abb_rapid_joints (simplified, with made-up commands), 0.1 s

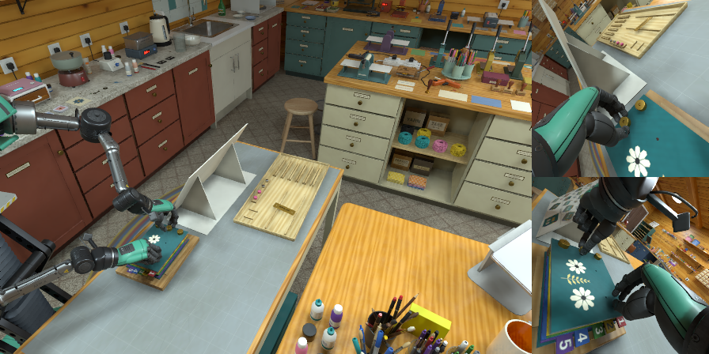R joints 28 14 -49 85 23 -31 5, 519 77 81, 32 28 -91, 66 62 42, 2, tips 15 39 124, 23 56 126, 6 56 126, -10 40 66, -21 39 60. L joints 69 39 -93 89 38 -90 120, 511 226 81, 1 2 -100, -48 -88 -2, 13, tips 14 -32 124, 24 -61 125, 6 -59 124, -10 -40 59, -21 -40 54. Torso joints 351. Base. Camera 988 -568 977, -12 78 -61, 99 17 1
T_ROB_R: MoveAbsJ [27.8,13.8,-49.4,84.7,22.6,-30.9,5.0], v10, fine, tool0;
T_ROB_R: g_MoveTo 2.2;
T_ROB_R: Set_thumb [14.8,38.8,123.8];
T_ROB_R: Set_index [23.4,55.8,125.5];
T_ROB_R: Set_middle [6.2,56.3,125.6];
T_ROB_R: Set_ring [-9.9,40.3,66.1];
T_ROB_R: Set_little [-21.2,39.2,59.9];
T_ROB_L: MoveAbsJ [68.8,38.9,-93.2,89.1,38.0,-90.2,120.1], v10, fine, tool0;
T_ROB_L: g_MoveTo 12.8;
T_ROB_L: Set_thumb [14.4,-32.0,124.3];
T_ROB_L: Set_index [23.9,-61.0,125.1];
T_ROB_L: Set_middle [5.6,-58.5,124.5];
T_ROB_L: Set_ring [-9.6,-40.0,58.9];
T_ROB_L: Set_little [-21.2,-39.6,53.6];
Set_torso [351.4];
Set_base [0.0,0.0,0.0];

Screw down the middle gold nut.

T_ROB_R: MoveAbsJ [27.9,13.6,-49.7,83.5,22.8,-30.5,4.8], v60, fine, tool0;
T_ROB_R: g_MoveTo 15.4;
T_ROB_R: Set_thumb [15.0,25.3,126.9];
T_ROB_R: Set_index [23.4,55.1,125.5];
T_ROB_R: Set_middle [6.2,55.5,125.5];
T_ROB_R: Set_ring [-10.0,40.6,65.7];
T_ROB_R: Set_little [-21.3,39.3,59.5];
T_ROB_L: MoveAbsJ [71.2,47.6,-98.4,97.3,32.6,-72.3,101.6], v400, fine, tool0;
T_ROB_L: g_MoveTo 0.0;
T_ROB_L: Set_thumb [16.4,-43.6,121.2];
T_ROB_L: Set_index [22.7,-55.2,123.3];
T_ROB_L: Set_middle [5.7,-56.5,123.7];
T_ROB_L: Set_ring [-9.6,-41.0,57.4];
T_ROB_L: Set_little [-21.1,-40.4,52.3];
